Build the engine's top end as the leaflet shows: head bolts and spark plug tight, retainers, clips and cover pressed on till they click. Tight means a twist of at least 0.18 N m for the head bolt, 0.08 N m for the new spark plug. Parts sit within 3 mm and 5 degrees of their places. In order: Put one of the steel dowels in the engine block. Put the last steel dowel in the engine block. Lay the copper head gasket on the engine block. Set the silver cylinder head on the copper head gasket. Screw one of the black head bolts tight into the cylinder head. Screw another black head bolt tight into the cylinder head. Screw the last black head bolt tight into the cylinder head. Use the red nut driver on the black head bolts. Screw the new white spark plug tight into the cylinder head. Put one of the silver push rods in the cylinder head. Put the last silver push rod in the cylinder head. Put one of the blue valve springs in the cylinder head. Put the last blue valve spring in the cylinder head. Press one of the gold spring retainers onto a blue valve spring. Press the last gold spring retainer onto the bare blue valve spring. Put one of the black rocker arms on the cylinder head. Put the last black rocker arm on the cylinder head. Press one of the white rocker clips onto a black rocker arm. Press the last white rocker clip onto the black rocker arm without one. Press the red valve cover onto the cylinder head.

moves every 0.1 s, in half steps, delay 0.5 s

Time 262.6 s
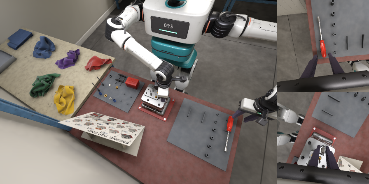C561 R513677329500600500480500402021e462592381 L613690297500600500410500544044e659613356

R498502501500500500514
R498502501500500500506
hold
R500498500
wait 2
R500492500
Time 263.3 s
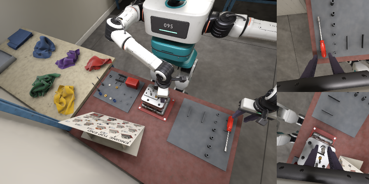C561 R513677329500600500480500402035e462592381 L613690297500600500410500544044e659613356

R500478500
R500456500
R500436500
R479430506500500500492
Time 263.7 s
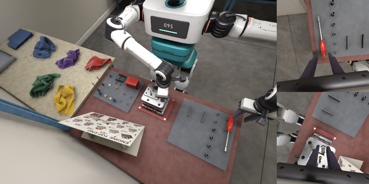C561 R513677329500600500480500402027e462592381 L613690297500600500410500544044e659613356

R443442521
R410466533
R390490541
R384506543
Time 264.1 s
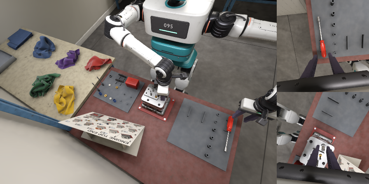C561 R513668329500600500480500402027e462588382 L613690297500600500410500544044e659613356

R384514543503500500500
R386518541
R386520541
R387520543
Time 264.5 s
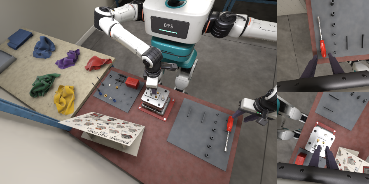C561 R496660336500600499480499402019e446582392 L613690297500600500410500544044e659613356

R385522544
R386522541
R386522541
R386520541e464518572
